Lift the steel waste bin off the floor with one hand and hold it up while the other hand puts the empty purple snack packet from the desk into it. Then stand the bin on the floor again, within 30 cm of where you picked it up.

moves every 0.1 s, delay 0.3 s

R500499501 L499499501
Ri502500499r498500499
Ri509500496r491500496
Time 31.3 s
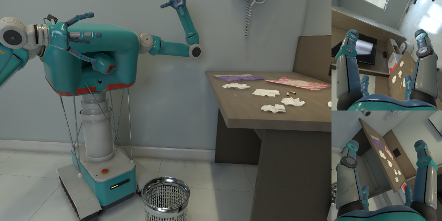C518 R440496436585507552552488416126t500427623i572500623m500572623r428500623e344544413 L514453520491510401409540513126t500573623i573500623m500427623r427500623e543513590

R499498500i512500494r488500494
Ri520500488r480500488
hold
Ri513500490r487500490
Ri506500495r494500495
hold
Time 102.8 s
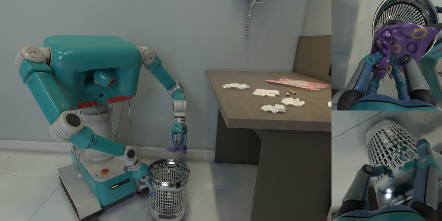C518 R481665474547587514583451525000t500492621i575500622m500503622r417500619e406574439 L519630504498594467445472421001t500508621i510500624m500494624r490500624e517575593

R500460500 L488450474498495500500
R500460500e502482482 L489453475498495500500
R499460500e504481483 L490456475497496500500
R499463500e502484486 L492464479497497500500e512497468
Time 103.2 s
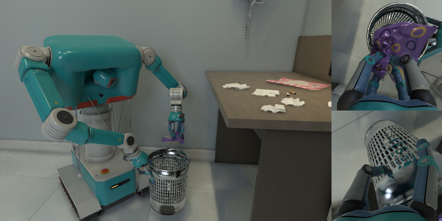C518 R481649474547587514583451525000t500492621i575500622m500503622r417500619e405569429 L514612496500595468450472418001t500508621i510500624m500494624r490500624e522575585

R499467500e501487489 L495473484e515491476
R500474500e501490492 L497485491499499500500e511492486
R500481500e501493495 L499491494
R500489500e500498498
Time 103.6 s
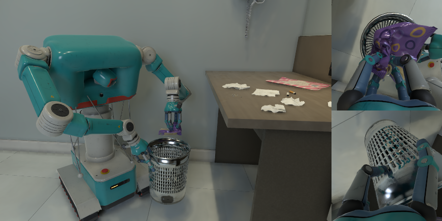C518 R481633474548587514583450525000t500492621i575500622m500503622r417500619e406560421 L510598488501594467455471416001t500508621i510500624m500493624r490500624e526575571

R500494500e499501499
Re499502500
hold
hold
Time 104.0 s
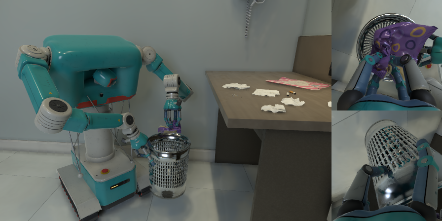C518 R481627474547587514583450525000t500492621i575500622m500503622r417500619e406556419 L510595487502594466455471416001t500508621i510500624m500493624r490500624e528573568

hold
hold
L499509500501499500500
L499521499503499500500
L498530498505499500500
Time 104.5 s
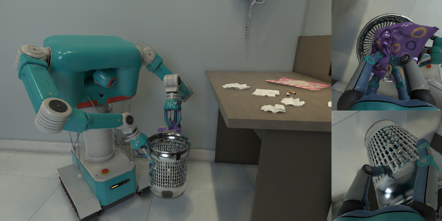C518 R481627474547587514583450525000t500492621i575500622m500503622r417500619e406557419 L510595486501594466455470416001t500508621i510500624m500493624r490500624e529573568

L497534498505499500500t500476481
L497536498505499499500
L497536497505499499500
L497535496504499500500
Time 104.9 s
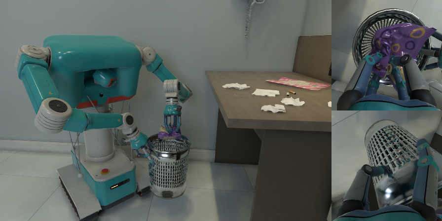C518 R481627474548587514583450525000t500492621i575500622m500503622r417500619e406557419 L510603486502595470456474414001t500508621i510500624m500493624r490500624e527575567

L497535497503499500500e487510497
L496535497503499499500e486511497
L495535497
L495536497501500500500
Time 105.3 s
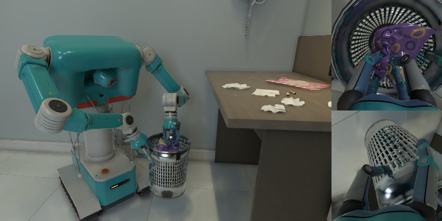C518 R481627474548587514583450525000t500492621i575500622m500503622r417500619e406557419 L509620485503597478457481412001t500508621i510500624m500493624r490500624e523579566

L495536497501500500500
L496533497502499500500
L496530497
L497525497
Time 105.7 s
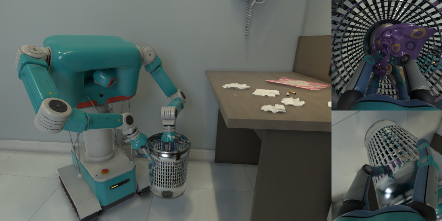C518 R481627474548587514583450525000t500492621i575500622m500503622r417500619e406556419 L507636484503598481458484411001t500508621i510500624m500493624r490500624e517583565

L497521498501500500500
L498515499
L498510499
L499504499
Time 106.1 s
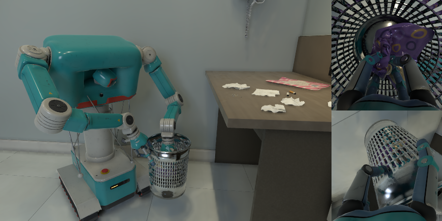C518 R481627474548587514583450525000t500492621i575500622m500503622r417500619e406556419 L506650482503599483458486410001t500508621i510500624m500493624r490500624e513586562

L500500500
hold
hold
Lt500482487i465500471m500534470r535500471
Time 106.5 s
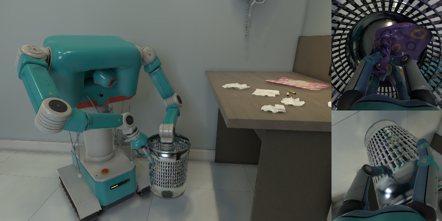C518 R481627474548587514583450525000t500492621i575500622m500503622r417500619e406556419 L505656482503599484458487410001t500508621i510500624m500493624r490500624e512587560

Lt500510502i493500495m500507494r507500495
Lt500547506i534500504m500468504r466500504
Lt500553504i556500500m500443501r447500501
Lt500546500i561500497m500437498r438500496
Lt500527495i539500495m500457495r460500495
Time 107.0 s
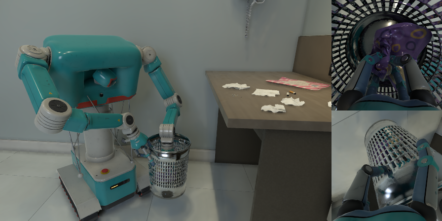C518 R481627474548587514583450525000t500492621i575500622m500503622r417500619e406556419 L505656482503599484458487410004t500510622i510500624m500492624r489500624e512587560

Li516500496m500481495r482500496
Lr496500499
hold
Lr501500500
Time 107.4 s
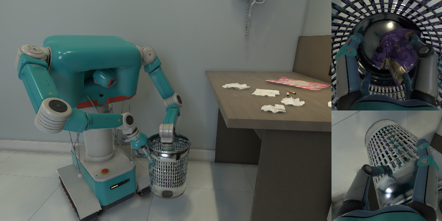C518 R481627474548587514583450525000t500492621i575500622m500503622r417500619e406556419 L505656482503599484459487410116t500564624i567500624m500435624r433500624e512587560

Lt500499500
hold
hold
hold
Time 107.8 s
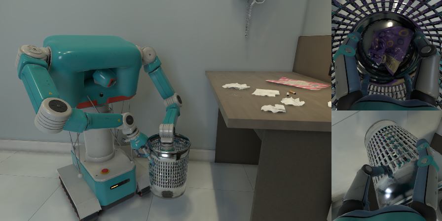C518 R481627474548587514583450525000t500492621i575500622m500503622r417500619e406556419 L505656482503599484459487410123t500569623i568500623m500432623r432500623e512587560

hold
hold
hold
hold
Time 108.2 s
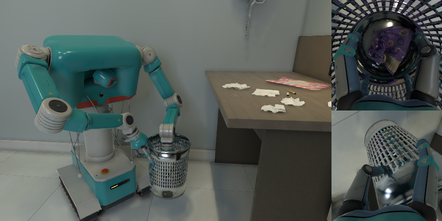C518 R481627474548587514583450525000t500492621i575500622m500503622r417500619e406556419 L505656482503599484459487410122t500568623i568500623m500432623r432500623e512587560

hold
hold
hold
hold
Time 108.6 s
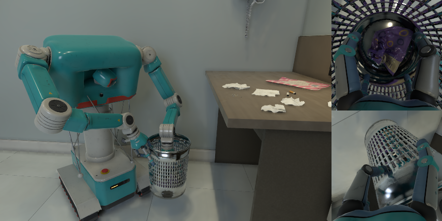C518 R481627474548587514583450525000t500492621i575500622m500503622r417500619e406556419 L505656482503599484459487410122t500568623i568500623m500432623r432500623e512587560

hold
hold
hold
hold
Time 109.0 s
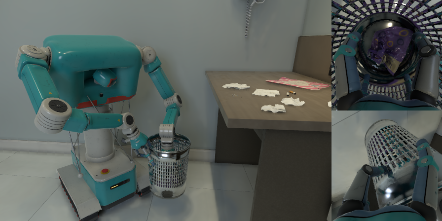C518 R481627474548587514583450525000t500492621i575500622m500503622r417500619e406556419 L505656482503599484459487410122t500568623i568500623m500432623r432500623e512587560

hold
hold
hold
hold
